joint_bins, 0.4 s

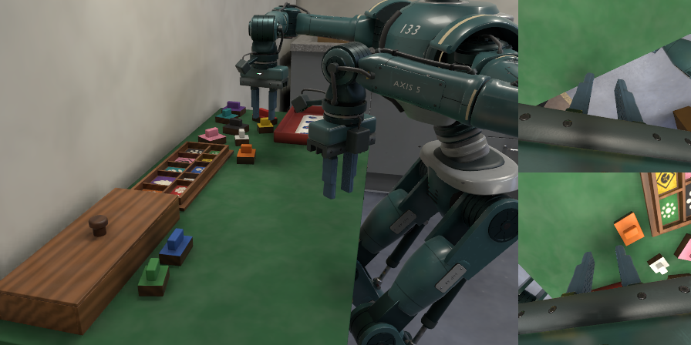R joints 93 39 -88 113 -86 93 14, 402 -123 138, 0 0 -100, 87 -49 0, 32. L joints 81 82 -73 129 94 -97 -13, 329 329 140, 0 -1 -100, -87 -50 1, 31. Torso joints 321. Base. Camera 547 1057 490, -10 -91 -40, -99 11 0

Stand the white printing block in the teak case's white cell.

118 169 134 130 126 115 59 73 128 128 128 128 128 128 128 72 128 128 128 128
